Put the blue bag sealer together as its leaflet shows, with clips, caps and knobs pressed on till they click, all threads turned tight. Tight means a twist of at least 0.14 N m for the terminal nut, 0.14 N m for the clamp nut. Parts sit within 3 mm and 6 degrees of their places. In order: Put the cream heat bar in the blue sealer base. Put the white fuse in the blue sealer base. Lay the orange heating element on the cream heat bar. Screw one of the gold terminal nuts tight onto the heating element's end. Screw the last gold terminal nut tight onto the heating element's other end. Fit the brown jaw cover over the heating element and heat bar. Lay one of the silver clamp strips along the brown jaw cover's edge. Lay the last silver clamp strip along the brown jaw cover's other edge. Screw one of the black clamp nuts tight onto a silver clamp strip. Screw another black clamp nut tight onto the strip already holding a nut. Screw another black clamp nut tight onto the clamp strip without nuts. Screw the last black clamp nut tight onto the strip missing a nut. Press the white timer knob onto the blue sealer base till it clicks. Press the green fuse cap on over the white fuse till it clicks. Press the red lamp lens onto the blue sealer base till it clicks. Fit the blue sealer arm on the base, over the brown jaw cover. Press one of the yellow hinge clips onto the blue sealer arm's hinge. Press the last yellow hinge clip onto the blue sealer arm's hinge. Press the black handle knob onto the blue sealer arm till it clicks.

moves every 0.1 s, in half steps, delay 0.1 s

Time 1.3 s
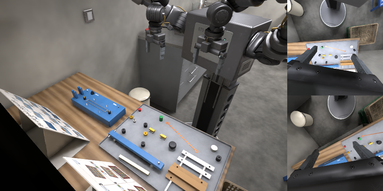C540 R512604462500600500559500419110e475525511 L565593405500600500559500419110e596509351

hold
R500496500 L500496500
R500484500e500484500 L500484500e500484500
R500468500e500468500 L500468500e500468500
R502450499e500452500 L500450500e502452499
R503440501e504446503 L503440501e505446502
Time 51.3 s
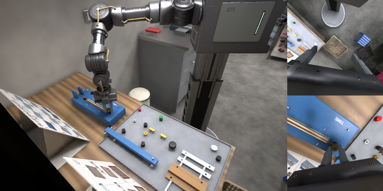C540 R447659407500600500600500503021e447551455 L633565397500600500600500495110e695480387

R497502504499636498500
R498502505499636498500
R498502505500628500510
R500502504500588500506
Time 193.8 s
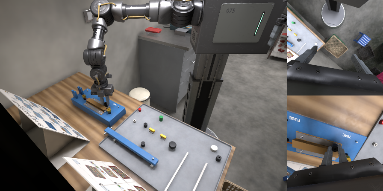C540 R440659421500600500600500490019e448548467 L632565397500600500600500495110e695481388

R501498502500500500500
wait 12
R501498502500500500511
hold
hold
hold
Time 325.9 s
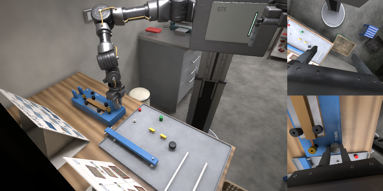C540 R458663419500600500549500587029e446554466 L613565393500600500596500471110e671481368

R500514500
R500518500
R500520500
hold
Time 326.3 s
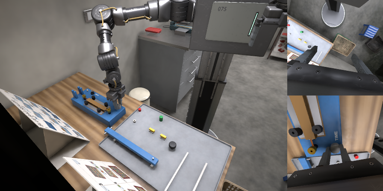C540 R458663419500600500549500587029e446555466 L613565393500600500596500471110e671481368

hold
R498514501
R498508501
R498502501
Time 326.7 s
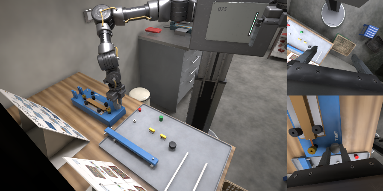C540 R458663419500600500549501587029e446555466 L614565393500600500596500471110e671481368

R498498501
R498496501
hold
hold
R500498500
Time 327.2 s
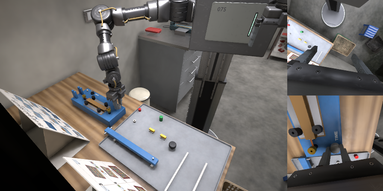C540 R458663419500600500549500587029e446555466 L613565393500600500596500471110e671481369

R500500500500500500510
hold
hold
hold
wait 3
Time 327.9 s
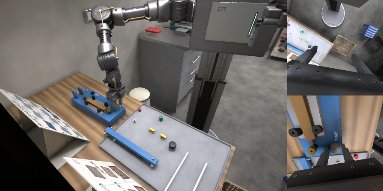C540 R458663419500600500549500587039e446555466 L613565393500600500596500471110e671481368

R500500500
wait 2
R500486500
R504470500500500500496
R524460495
R553464489e500482482
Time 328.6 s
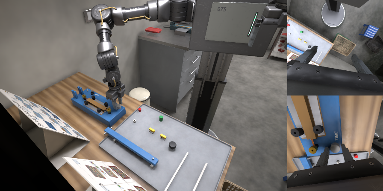C540 R458661419500600500549500587039e446554467 L613565393500600500596500471110e671481368

R588476480
R619490473
R638502468502502499500
R645510467
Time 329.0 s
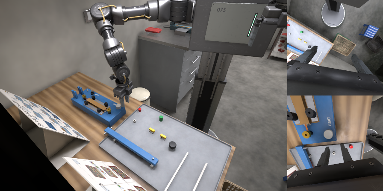C540 R472655416500600499549501587035e447552461 L613565393500600500596500471110e671481369

R642518466
R643524468e556534362
R635532470e566538365
R625536472e574542377
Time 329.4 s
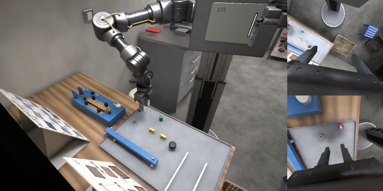C540 R498658410500600500550500587035e454558437 L613565393500600500596500471110e671481369

R596540478500502500500e566546408
R564538485e547540442
R530526494e523526475
R511512499e508512494
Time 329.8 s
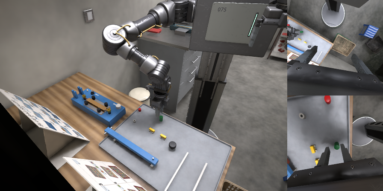C540 R518666405499600500551500586035e466565418 L613565393500600500596500471110e671481369

Re500500500
R498500501
hold
hold
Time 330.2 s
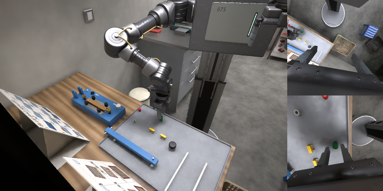C540 R519667405500600500551500586035e467567417 L613565393500600500596500471110e671481369

hold
R503506501
R503514501
R503522501
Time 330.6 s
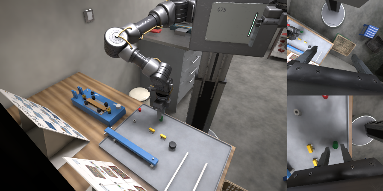C540 R519667405500600500551500586035e467567417 L613565393500600500596500471110e671481369

R502524499
R503524501
R500524500
R500516500
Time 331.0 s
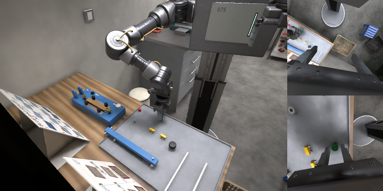C540 R520672405500600500551500586035e468570417 L613565393500600500596500471110e671481369

hold
hold
R500500500500500500465
hold
hold
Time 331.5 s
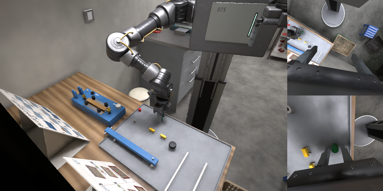C540 R519674405500600500551500586035e469572417 L613565393500600500596500471110e671481369

hold
hold
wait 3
R500496500
R496488502
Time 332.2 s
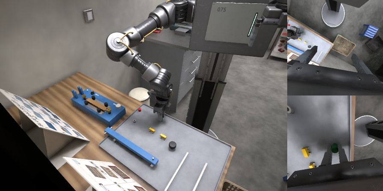C540 R519674405500600500551500586020e469572417 L613565393500600500596500471110e671481369

R479474511
R451462523
R416456538
R388454550e418444618
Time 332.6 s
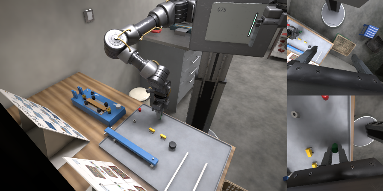C540 R516670407500600500551500586020e465568421 L613565393500600500596500471110e671481369

R374458557e420444639
R371462559e434448648
R371466559e449458651
R370466557e462462651
